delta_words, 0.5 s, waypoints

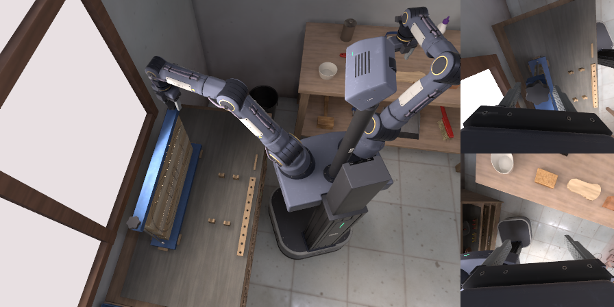R 619 1117 996, 0 100 0, 98 0 21, 110. L -356 1099 809, 0 100 0, 84 0 -54, 66. Base. Camera 1517, -8 89 45, 100 9 0

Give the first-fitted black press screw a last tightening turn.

R near 1 tipaway 0 L right 8 up 33 near 3 cw 1 B500500500
